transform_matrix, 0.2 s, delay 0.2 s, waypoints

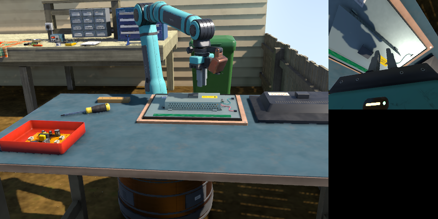R 400 232 950, 0 0 -100, -80 60 1, 19. Base. Camera 1706 240 1296, -93 -12 -33, -12 99 -4
matrix: -0.605 -0.796 -0.004 0.400 -0.796 0.605 0.004 0.232 -0.001 0.006 -1.000 0.950; gripper: 0.019
base: 0.000 0.000 0.000

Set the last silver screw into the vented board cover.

matrix: -0.991 -0.137 -0.004 0.386 -0.137 0.991 -0.005 0.121 0.005 -0.004 -1.000 0.941
